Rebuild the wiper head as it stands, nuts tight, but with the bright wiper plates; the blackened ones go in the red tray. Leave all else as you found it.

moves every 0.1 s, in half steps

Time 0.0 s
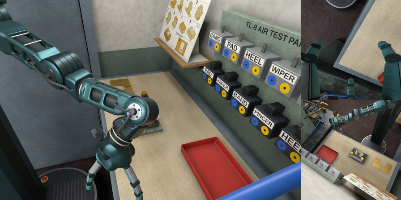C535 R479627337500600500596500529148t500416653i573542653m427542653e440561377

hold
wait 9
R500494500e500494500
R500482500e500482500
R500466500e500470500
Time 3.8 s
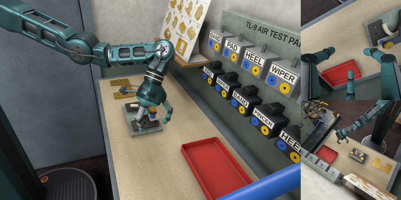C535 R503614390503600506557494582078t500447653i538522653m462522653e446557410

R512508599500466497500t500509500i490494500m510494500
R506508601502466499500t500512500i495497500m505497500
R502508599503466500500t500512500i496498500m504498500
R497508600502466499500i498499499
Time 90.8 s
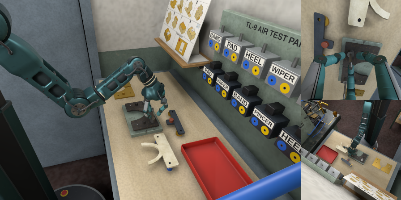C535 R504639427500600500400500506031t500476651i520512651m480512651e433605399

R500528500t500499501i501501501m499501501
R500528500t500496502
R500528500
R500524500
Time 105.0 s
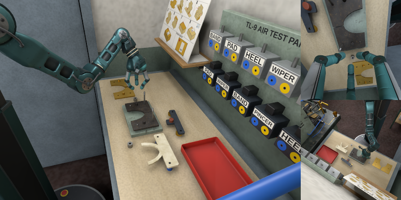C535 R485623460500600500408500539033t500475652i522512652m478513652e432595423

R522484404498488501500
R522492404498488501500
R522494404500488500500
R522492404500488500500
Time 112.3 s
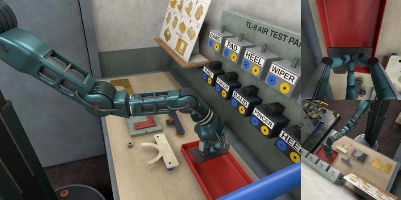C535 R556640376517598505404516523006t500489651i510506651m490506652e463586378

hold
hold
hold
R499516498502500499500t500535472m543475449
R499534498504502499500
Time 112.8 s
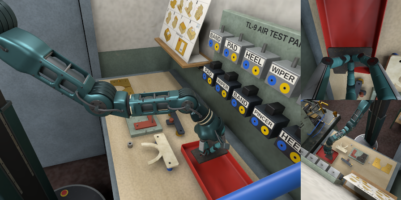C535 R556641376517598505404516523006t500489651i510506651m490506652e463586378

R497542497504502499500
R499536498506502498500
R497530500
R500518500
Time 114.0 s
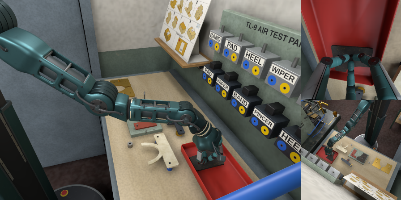C535 R556651376518598508404516525010t500487651i512507652m488507653e463585378

R495462504t500497499i501501499m498501499
R485452516498500501500t500493501i506504501m493504500
R474448531498502504500
R460458548498504504500i505503501
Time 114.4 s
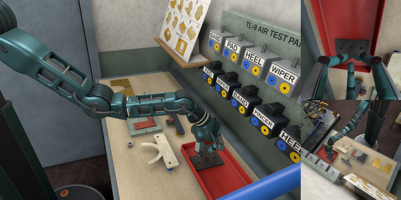C535 R553641379517598508404515525021t500481652i516509652m484509652e460589380

R448470562498504504500t500498500
R438476572500504506500t500499500
R434476579498504507500
R432476580498504507500
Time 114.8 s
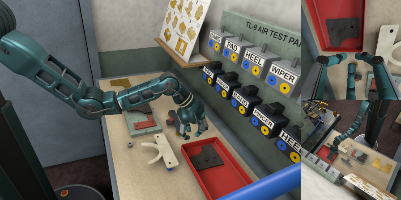C535 R539634394515599506405513528025t500479652i518511653m482511652e451596387

R432476580498504507500
R434476582498504507500
R434478582498504507500
R434478579498504507500
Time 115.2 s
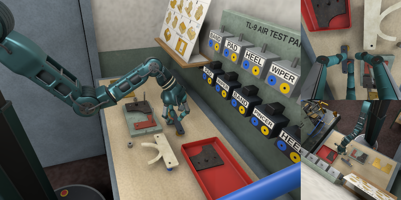C535 R524629411511599504405509531026t500479652i518511653m482511652e444600395

R432476580498504507500
R434476582498504507500
R435476581498504507500
R434476579498504507500
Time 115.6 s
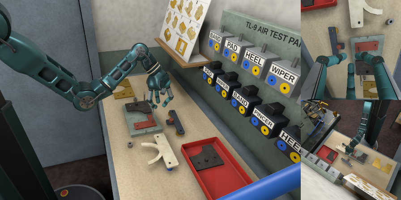C535 R509624429507600502406506534026t500479652i518511653m482511652e439600404

R432474580500504506500
R432476580500506506500
R435476578498506507500
R441478573498504507500
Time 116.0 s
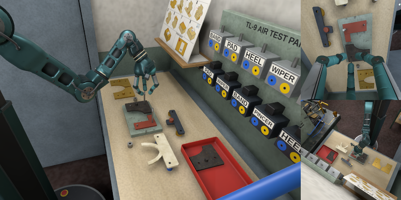C535 R494619446503600501408503538026t500479652i518511653m482511652e436598415

R449482563500502506500
R460490548498502504500
R471498533
R483512520500500503500
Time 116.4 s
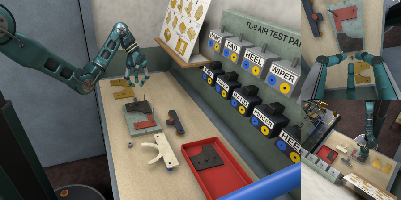C535 R485616457501600499408501540026t500479652i518511653m482511652e433595422

R492522509
R497518503
hold
hold
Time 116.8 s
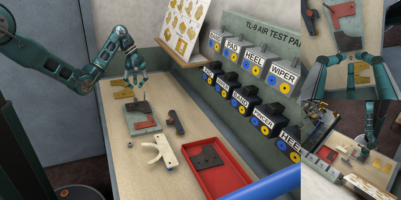C535 R483619458500600499408500539026t500479652i518511653m482511652e432596422

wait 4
R502500499
hold
hold
hold
R500520500
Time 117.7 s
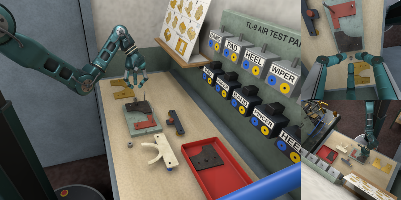C535 R484620458500600499408500539026t500479652i518511653m482511652e432596422

R500544500
R499568498
R499584498
R499584498
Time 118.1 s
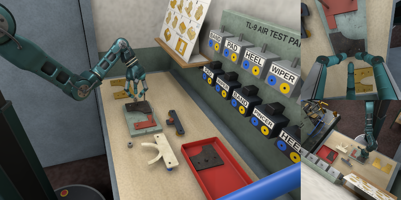C535 R483636458499600499408500539026t500479652i518511653m482511652e429600418

R500574500
R500556500
R502536499
R502518499
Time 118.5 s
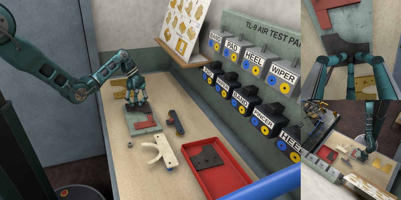C535 R483646458500600499408500539026t500479652i518511653m482511652e427602415

hold
hold
hold
Rt500504500i496497500m504498500
hold
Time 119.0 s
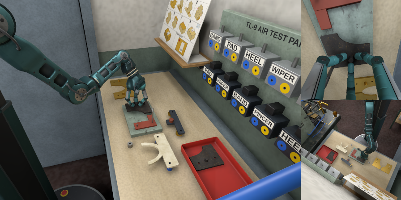C535 R484647458500600499408500539022t500481652i517510653m483510653e427602415

Rt500504500i495497500m504498500
Rt500504501i495497500m504497500
Rt500504501i495497500m504497500
Rt500505500i495497500m504497500
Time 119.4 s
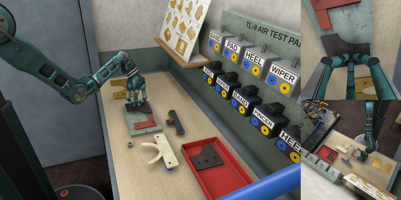C535 R484647458500600499408500539012t500486653i512507653m487507653e427602415

Rt500506500i499499500m501500500
Rt500509496i489494494m511494494
Rt500524485i470483476m530483477
Rt500535471i458476454m542476455
R498488501t500537468i456475448m544475449
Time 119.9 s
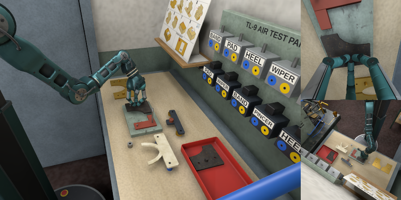C535 R484647458500600499408500539006t500489652i510506652m489506652e427602415

R498468501i457475449m544475450
R500448500t500536470i457476451
R500434500
R499430498
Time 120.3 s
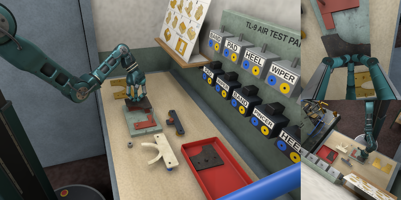C535 R484638458500600500408500539006t500489651i509505651m489506652e428601416

R500426500
R500434500
R500448500
R499456498
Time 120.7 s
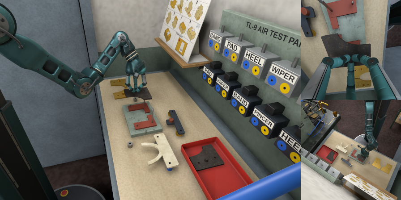C535 R484625458500600500408500539006t500489651i509505651m489506652e431598420

R500452497
R506454492
R514462483
R523472469
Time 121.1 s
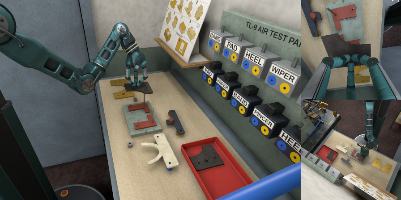C535 R485616456500600499408500539006t500489651i509505651m489506652e434595422

R531480457
R542482442
R552480428499500498500
R558476420497500497500
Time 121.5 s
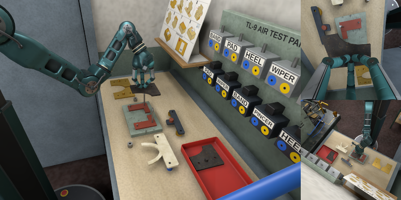C535 R494612444500600499408500539006t500489651i509505651m489506652e439595417

R561476418
R562474416
R562474416497500497500
R562476416i457477451m544475450
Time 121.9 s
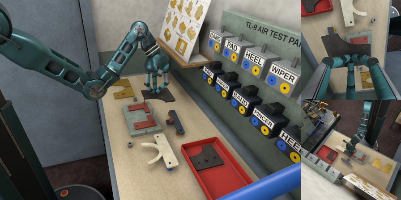C535 R508607426501600498408501539006t500489651i509505651m489506652e448593409

R561476418i457477451m544475450
R561474418i457477451m544476450
R561474418497500497500i457477451m544476450
R562474416i457477451m544476450
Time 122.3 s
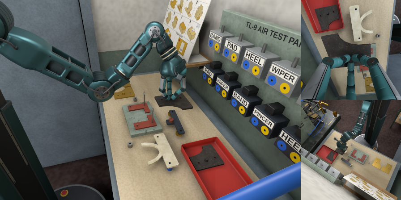C535 R523603408501600497408502539006t500489651i509505651m489506652e457588400

R561474418i457477451m544476450
R561476418i456477451m544476450
R561476418499500496500i456477451m544476450
R561474418i456477451m544476450
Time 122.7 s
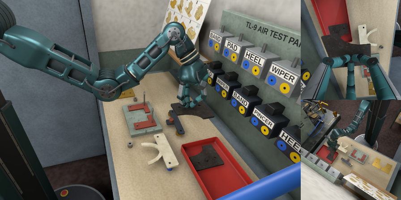C535 R537599390502600497408503539006t500489651i509505651m489506652e466580391

R561472418497500497500i456477451m544476450
R561474418i456477451m544476450
R561474418i456477451m544476450
R559474422499500496500i456477451m544476450
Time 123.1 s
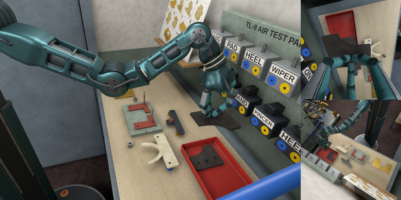C535 R551594372502600496408504539006t500489651i509505651m489506652e475568381

R553476430i456477451m544476450
R542480445i456477452m544476450
R530482461497500497500i456477452m544476450
R517488477i456477452m544476450
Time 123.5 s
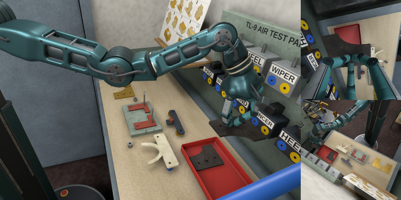C535 R561591359503600495408505539006t500489651i509505651m489506652e480555373

R508492493i456477452m544476450
Ri456478452m544476450
Ri456478452m544476450
Ri456478452m545476450
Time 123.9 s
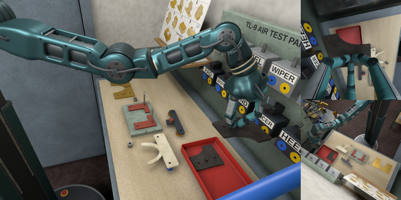C535 R562590358504600495408506539006t500490651i509505651m489506652e480553373

Ri456478452m545476450
Ri456478451m545476449
Ri456478451m545476449
R497494503i456478451m545476449
Ri456478451m545476449
Ri456478451m545476449
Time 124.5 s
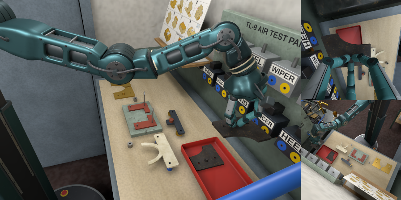C535 R562590358504600495408506539006t500489651i509505651m489506652e480554373

Ri456478451m545476449
R499496498i456478451m545476449
R499500498i456478452m545476449
R499510498i456478452m545476449e502512499
R498522501i456478451m545476449e502526499
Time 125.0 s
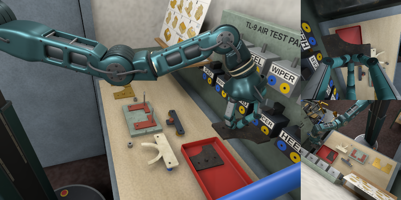C535 R562592358504600495408506539006t500489651i509505651m489506652e480555373

R498532501t499535471i456478451m545476449e500536500
R498540501i456478452m545476449e500540500
R498538501i456478451m545476448e500538500
R500532500i456478451m545476448e502534499
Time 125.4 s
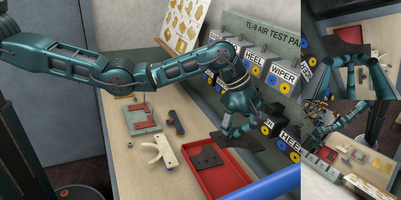C535 R562601358504600495408506539006t500489651i509505651m489506652e480563373

R499530498i456478451m545476448e502534499
R497530500i456478451m545476448e500536500
R498530501i456478451m545476448e500534500
R498530501i456478451m545476448e500534500
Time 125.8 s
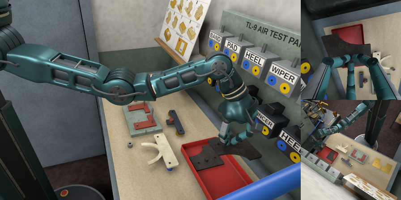C535 R562609358504600495408506539006t500489651i509505651m489506652e480571373

R497530500i456478451m545476448e500534500
R497524500i456478451m545476448e502530499
R498526501i456478451m545476448e502530499
R498528501i456478452m545476448e502532499
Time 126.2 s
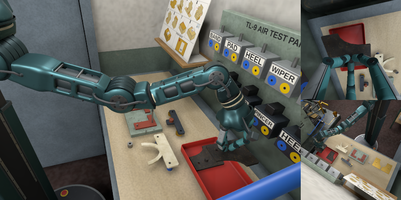C535 R562616358504600495408506539006t500489651i509505651m489506652e480578373

R498528501i456478452m545476448e502532499
R500528500i456478452m545476448e502532499
R499528498i456478451m545476447e502534499
R497532500i456478451m545476447e502536499
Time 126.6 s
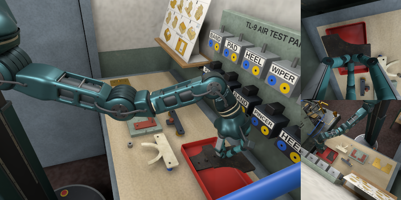C535 R562624358504600495408506539006t500489651i509505651m489506652e480586373

R498530501t499535472i456478452m545476448e500534500
R498528501i456478451m545476448e502532499
R500528500i456478451m545476448e502532499
R499530498t499535472i456478452m545476448e502534499
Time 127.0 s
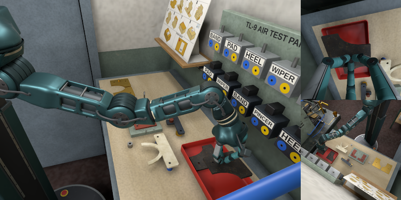C535 R562632358504600495408506539006t500489651i509505651m489506652e480593373

R497530500t499535472i456479452m545476448e502534499
R498526501t499535472i456479452m545476448e500532500
R498526501t499535472i455479452m545476448e503530500
R498522501t499535472i455479452m545476448e503528500
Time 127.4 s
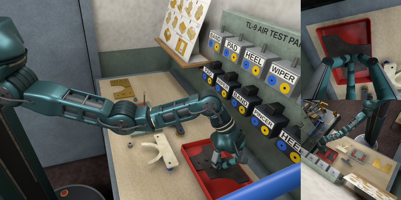C535 R562639358504600495408506539006t500489651i509505651m489506652e480600373

R499512498t499535472i455479452m545476448e503522500
R500500500t499535472i455479452m545476448e502512499
Rt499535472i455479451m545476448
Rt499535472i455479451m545476448
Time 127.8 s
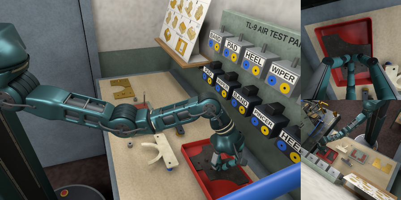C535 R562640358504600495408506539006t500489651i509505651m489506652e480603373

R497498500t499535472i455479451m545476448
Rt499535472i455479451m545476448
R498500501t499535472i455479451m545476448
R494508505503500500500t499535472i455479451m545476447
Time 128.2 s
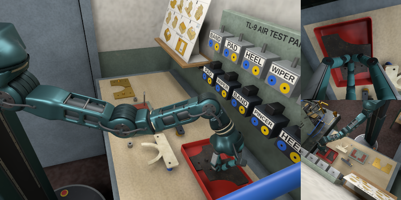C535 R562640358504600495408506539006t500489651i509505651m489506652e480604373

R491518508504498499500t499535472i455479451m545476447
R492526507504498499500t499535472i455479451m545477448
R495530504i455479451m545477448
R498534501i455479451m545477448
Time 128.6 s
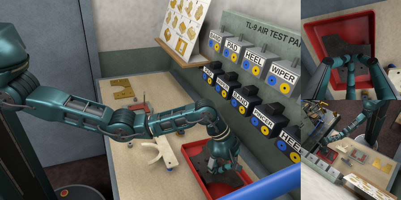C535 R560647360504600498408504538006t500489651i509505651m489506651e479608373

R498536501t499534472i455479451m545476447
R498528501t499534472i455479451m545476447
R498518501t499534472i455479451m545477447
R499506498i455479452m545477448
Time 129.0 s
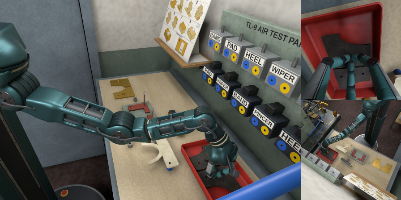C535 R560653360504600498408505538006t500489651i509505651m489506651e478611373

Rt499534473i455479452m545477450
Rt499534473i455479452m545477450
Rt499534473i455479452m545477450
R500502500t500526482i465482469m536482468
Rt500508496i487495493m513494493
R498500501t500499500i500500501m500500501
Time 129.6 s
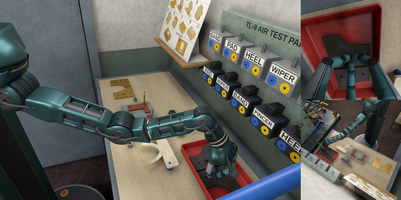C535 R560653360504600498408505538008t500488652i510506652m488507652e478611373

Rt500499500i501500500m499500500
R500494500t500499499i501501499m499501499
R500478500t500499499i501501499m499501499
R501456502t500494499i506503499m496503499
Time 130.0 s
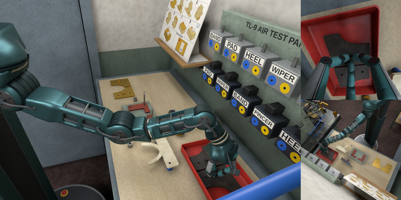C535 R560650360504600498408505538013t500486651i512507652m486508652e478611373

R498432507t500493500i507504500m494503500
R493416514500498500500t500494501m496503501
R487410530500494500500i503502501
R478416551501490502500
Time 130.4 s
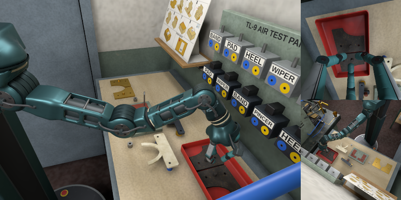C535 R558632365505600498407505536026t500479652i519511652m481511652e480605375

R471432570500488503500
R463454583500484503500
R458476592500482503500
R458490595500482503500
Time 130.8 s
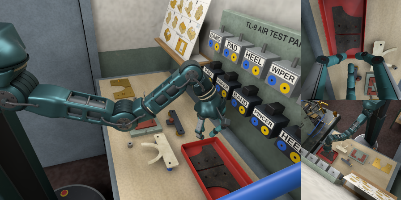C535 R550623383504600498403504524026t500479652i519511652m481511652e479607384

R459498596501482502500
R458502598501482502500
R458502598500482503500
R458500598500482503500
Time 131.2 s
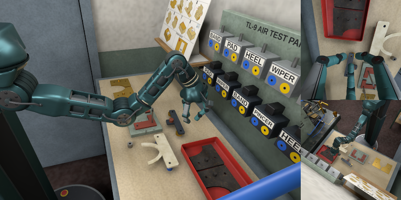C535 R540623404504600498401504510026t500479652i519511652m481511652e476612395

R457500596501482502500
R455502595500482500500
R455500595500484500500
R454500596500484503500
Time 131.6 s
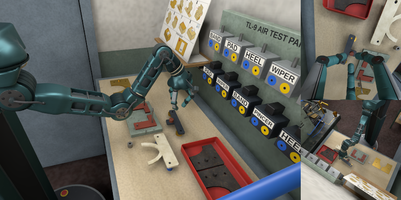C535 R530623425504600499400504497026t500479652i519511652m481511652e471615408

R453502595500484503500
R451502593501484502500
R447500591501484502500
R446498590501484502500
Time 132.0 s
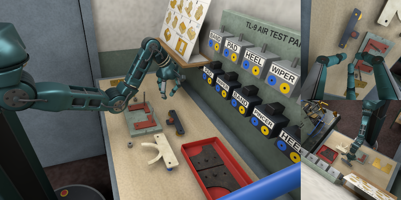C535 R518623446503600499401502485026t500479652i519511652m481511652e465616419

R446500590501486502500
R446500590500486500500
R443500590500486500500
R440500587501488502500
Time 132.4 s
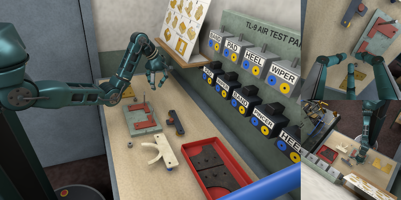C535 R506623465502600500403502475026t500479652i519511652m481511652e457616431

R439500585501488502500
R436500585500488503500
R436502585498488501500
R436502582500490500500
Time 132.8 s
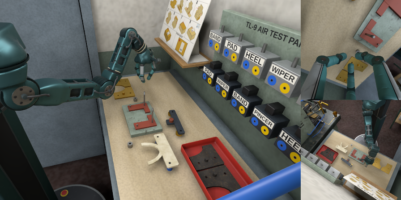C535 R492623484501600499406501466026t500479652i519511652m481511652e447614441

R434500582501490502500
R432500580501490502500
R432500580501490502500
R432500580500490500500
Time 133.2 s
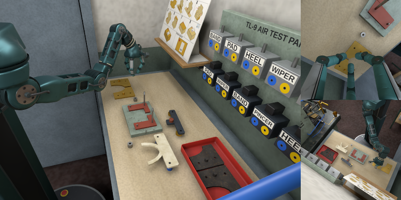C535 R476624502501600499409500459026t500479652i519511652m481511652e438610450

R432500580500490500500
R432500580503490500500
R432502580503490500500
R432508578501490502500
